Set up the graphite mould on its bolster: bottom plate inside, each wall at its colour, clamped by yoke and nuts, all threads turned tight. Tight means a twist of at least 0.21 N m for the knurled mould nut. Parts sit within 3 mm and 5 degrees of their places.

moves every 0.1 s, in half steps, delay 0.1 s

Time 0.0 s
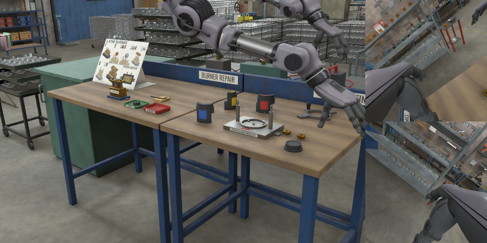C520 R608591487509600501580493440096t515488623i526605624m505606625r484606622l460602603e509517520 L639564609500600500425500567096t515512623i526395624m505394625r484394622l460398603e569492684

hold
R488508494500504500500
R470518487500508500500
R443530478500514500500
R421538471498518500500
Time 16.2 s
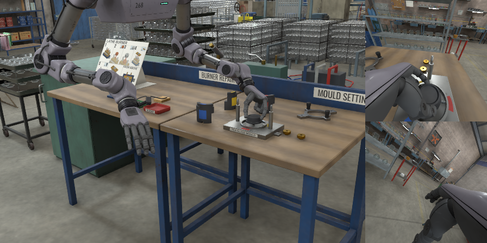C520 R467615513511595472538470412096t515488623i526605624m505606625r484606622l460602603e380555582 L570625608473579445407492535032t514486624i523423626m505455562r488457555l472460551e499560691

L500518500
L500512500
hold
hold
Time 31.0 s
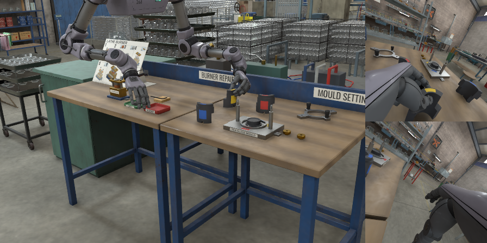C520 R454615627511596472538470412096t515488623i526605624m505606625r484606622l460602603e366555696 L558613679441558444431500573011t514465624i522439625m505439626r489460561l473462555e506571773

L500404500t505470487i499516494m500518492l500500498
L500406500t504472488i499515494m500517492r500499497l500499498
L500420500t504474489i499514495l500499498
L500438500t503475490i499513495m500515493l500499498
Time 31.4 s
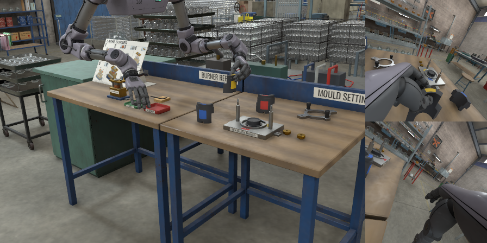C520 R454615627511596472538470412096t515488623i526605624m505606625r484606622l460602603e366555696 L558595680441558444431500573012t515466624i522439625m505439626r488459557l473462553e507570778

L500460498t503476490r500499499
Ll500499499
Lr500499499
Lt504475489m500516492r500499499l500499499
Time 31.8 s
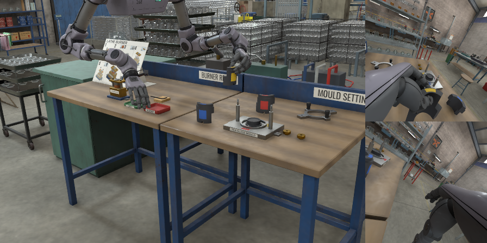C520 R454615627511595472538470412096t515488623i526605624m505606625r484606622l460602603e366555696 L558590679440558444431500573012t515466624i522439625m505439626r488458556l472461551e508570778

Lt504473489i499514495
B500497499
Lt504472488m500517492 B501490497
B502480495
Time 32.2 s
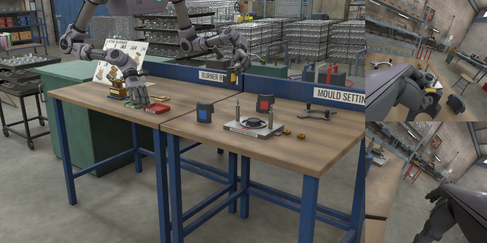C520 R453615627511596472537470412096t515488623i526605624m505606625r484606622l460602603e365555695 L557590678440558444432500573012t515466624i522439625m505439626r488457555l472460551e508570777

L498498496 B502469492
B503458489
L498500498 B503448486
B503441484
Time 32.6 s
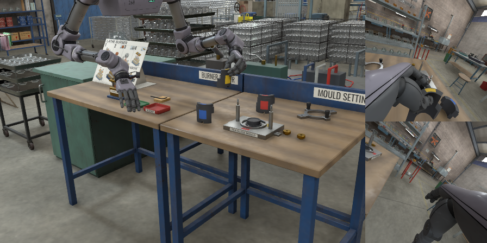C520 R440615614510595472535470411096t515488623i526605624m505606625r484606622l460602603e355555685 L546590662439557446434500575012t515466624i522439625m505440626r488457555l472460551e500570763

B504436483
B504431482
B504430481
B504428480
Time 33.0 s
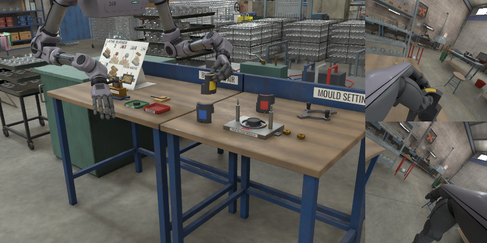C520 R417615593508595471530470409096t515488623i526605624m505606625r484606622l460602603e335555668 L525590636436557449438500578012t515466624i522439625m505440626r488457555l472460551e484570738

B504430481
B504434482
Lt503473489 B503440484
B503445485
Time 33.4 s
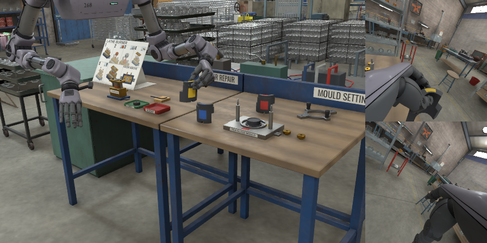C520 R393615572507595471525470408096t515488623i526605624m505606625r484606622l460602603e315555653 L503590610433557453442500581012t515466624i522439625m505440626r488457555l472460551e467570715

B503454488
B502464490
B502474493
B501485496
